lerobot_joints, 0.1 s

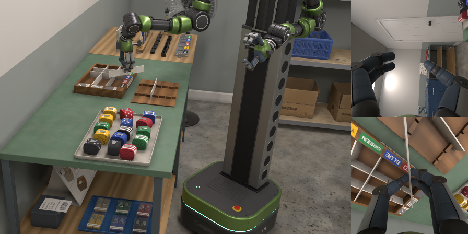R joints 20 6 91 -32 -91 -100, 470 -404 102, 3 14 -99, 21 97 14, 0, tips 0 -7 144, 12 8 146, -12 7 146. L joints 3 -41 136 2 -35 -10, 442 221 349, 99 -6 16, 17 11 -98, 55, tips 0 37 135, 12 -35 135, -12 -36 136. Torso joints 817. Base. Camera 1850 1063 845, -69 -57 -44, -66 75 7
{"right_j1.pos": 20.0, "right_j2.pos": 6.1, "right_j3.pos": 90.8, "right_j4.pos": -31.6, "right_j5.pos": -91.5, "right_j6.pos": -100.2, "right_grip.pos": 0, "right_thumb_x.pos": 0.0, "right_thumb_y.pos": -6.8, "right_thumb_z.pos": 143.9, "right_index_x.pos": 11.5, "right_index_y.pos": 7.6, "right_index_z.pos": 145.8, "right_middle_x.pos": -11.5, "right_middle_y.pos": 7.2, "right_middle_z.pos": 146.0, "left_j1.pos": 2.7, "left_j2.pos": -40.7, "left_j3.pos": 135.7, "left_j4.pos": 1.7, "left_j5.pos": -35.4, "left_j6.pos": -9.6, "left_grip.pos": 44, "left_thumb_x.pos": 0.0, "left_thumb_y.pos": 36.9, "left_thumb_z.pos": 134.8, "left_index_x.pos": 11.5, "left_index_y.pos": -35.4, "left_index_z.pos": 135.5, "left_middle_x.pos": -11.5, "left_middle_y.pos": -35.9, "left_middle_z.pos": 135.6, "t1.pos": 817.1, "forward.pos": 0.0, "left.pos": 0.0, "turn_left.pos": 0.0}

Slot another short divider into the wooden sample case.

{"right_j1.pos": 25.1, "right_j2.pos": 15.4, "right_j3.pos": 78.2, "right_j4.pos": -31.4, "right_j5.pos": -99.7, "right_j6.pos": -81.2, "right_grip.pos": 0, "right_thumb_x.pos": 0.0, "right_thumb_y.pos": 10.8, "right_thumb_z.pos": 134.1, "right_index_x.pos": 11.5, "right_index_y.pos": -6.9, "right_index_z.pos": 139.2, "right_middle_x.pos": -11.5, "right_middle_y.pos": -7.1, "right_middle_z.pos": 138.9, "left_j1.pos": 2.6, "left_j2.pos": -40.7, "left_j3.pos": 135.6, "left_j4.pos": 1.6, "left_j5.pos": -35.3, "left_j6.pos": -9.5, "left_grip.pos": 44, "left_thumb_x.pos": 0.0, "left_thumb_y.pos": 36.9, "left_thumb_z.pos": 134.4, "left_index_x.pos": 11.5, "left_index_y.pos": -35.7, "left_index_z.pos": 135.5, "left_middle_x.pos": -11.5, "left_middle_y.pos": -36.3, "left_middle_z.pos": 135.6, "t1.pos": 817.1, "forward.pos": 0.0, "left.pos": -0.1, "turn_left.pos": 0.0}
